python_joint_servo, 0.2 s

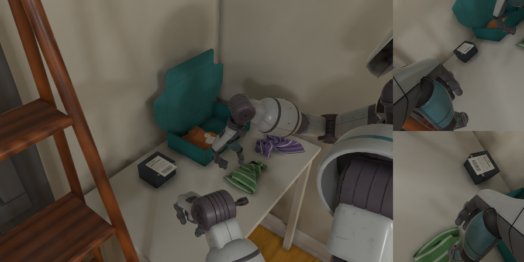R joints 59 29 -47 115 43 -104 24, 581 -60 118, -31 -24 -92, 79 48 -39, 47, tips 21 24 153, 30 92 154, 6 91 154. L joints 8 33 14 144 39 -86 8, 467 298 166, 9 -2 -100, -97 24 -9, 39, tips 21 -28 153, 30 -88 155, 6 -88 154. Torso joints 496. Base. Camera 7 776 999, 55 -60 -58, -74 -67 -1
right.servo_j([1.030, 0.503, -0.813, 2.011, 0.751, -1.808, 0.427])
right.gripper.move(0.047)
right.move_thumb(0.021, 0.024, 0.153)
right.move_index(0.030, 0.092, 0.154)
right.move_middle(0.006, 0.091, 0.154)
left.servo_j([0.134, 0.575, 0.236, 2.518, 0.678, -1.496, 0.143])
left.gripper.move(0.039)
left.move_thumb(0.021, -0.028, 0.153)
left.move_index(0.030, -0.088, 0.155)
left.move_middle(0.006, -0.088, 0.154)
torso.move(0.496)
base.move(0.000, 0.000, 0.000)

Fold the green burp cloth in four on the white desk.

right.servo_j([1.042, 0.511, -0.827, 1.956, 0.819, -1.810, 0.322])
right.gripper.move(0.043)
right.move_thumb(0.021, 0.027, 0.153)
right.move_index(0.030, 0.090, 0.154)
right.move_middle(0.006, 0.092, 0.154)
